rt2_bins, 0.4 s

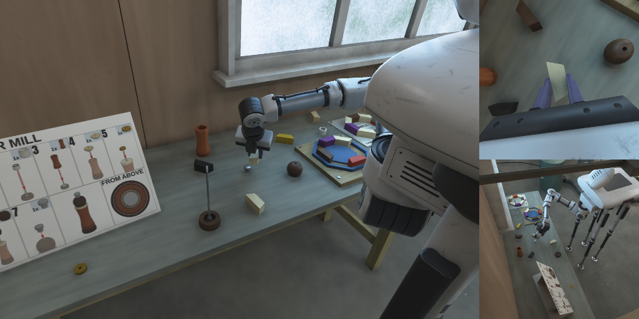R 720 -49 80, 30 -34 -89, -78 -63 -2, 27. Base. Camera 76 461 617, 68 -47 -57, -56 -83 2

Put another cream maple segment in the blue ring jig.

0 117 51 135 129 131 126 255 128 128 128
